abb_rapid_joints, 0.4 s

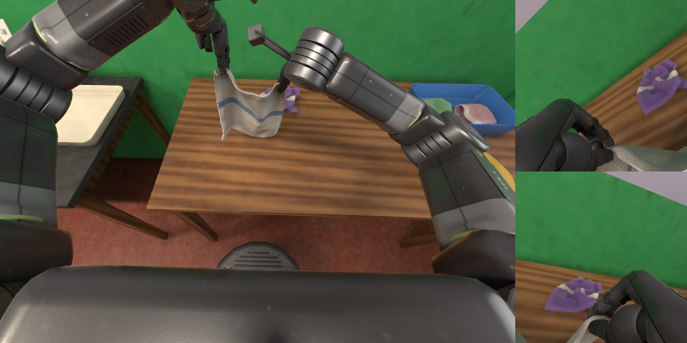R joints 74 26 -62 113 29 -100 92, 532 -54 256, 31 25 -92, 91 -37 21, 0, tips 15 38 125, 24 50 126, 6 50 126, -10 43 56, -22 42 51. L joints 95 30 -72 97 61 -93 62, 546 102 301, 0 0 -100, -100 -2 0, 0, tips 15 -39 126, 24 -52 126, 7 -51 126, -10 -43 56, -22 -42 51. Torso joints 294. Base. Camera 81 2 568, 50 1 -87, 2 -100 0
T_ROB_R: MoveAbsJ [74.3,25.8,-62.3,113.3,28.9,-99.5,92.2], vmax, fine, tool0;
T_ROB_R: g_MoveTo 0.0;
T_ROB_R: Set_thumb [15.0,38.3,125.3];
T_ROB_R: Set_index [24.5,49.6,125.5];
T_ROB_R: Set_middle [6.4,49.7,125.7];
T_ROB_R: Set_ring [-10.2,43.1,56.1];
T_ROB_R: Set_little [-22.0,41.7,50.9];
T_ROB_L: MoveAbsJ [95.2,30.2,-71.6,96.9,60.6,-93.4,61.9], vmax, fine, tool0;
T_ROB_L: g_MoveTo 0.0;
T_ROB_L: Set_thumb [15.2,-38.8,125.6];
T_ROB_L: Set_index [23.9,-51.9,125.8];
T_ROB_L: Set_middle [6.6,-51.3,125.8];
T_ROB_L: Set_ring [-10.0,-43.0,55.8];
T_ROB_L: Set_little [-21.9,-41.8,50.6];
Set_torso [293.6];
Set_base [0.0,0.0,0.0];

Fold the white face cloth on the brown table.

T_ROB_R: MoveAbsJ [78.6,28.9,-59.9,110.1,42.0,-97.3,75.2], vmax, fine, tool0;
T_ROB_R: g_MoveTo 0.2;
T_ROB_R: Set_thumb [19.9,76.2,105.7];
T_ROB_R: Set_index [17.8,31.2,116.7];
T_ROB_R: Set_middle [4.4,32.6,114.7];
T_ROB_R: Set_ring [-10.7,42.6,55.7];
T_ROB_R: Set_little [-21.5,41.5,51.3];
T_ROB_L: MoveAbsJ [93.5,33.3,-70.7,100.7,61.5,-91.4,59.8], vmax, fine, tool0;
T_ROB_L: Set_thumb [20.2,-78.5,104.9];
T_ROB_L: Set_index [19.1,-34.0,117.5];
T_ROB_L: Set_middle [4.3,-33.8,115.6];
T_ROB_L: Set_ring [-10.2,-43.3,55.7];
T_ROB_L: Set_little [-21.4,-41.4,51.3];
Set_base [0.1,0.0,0.0];
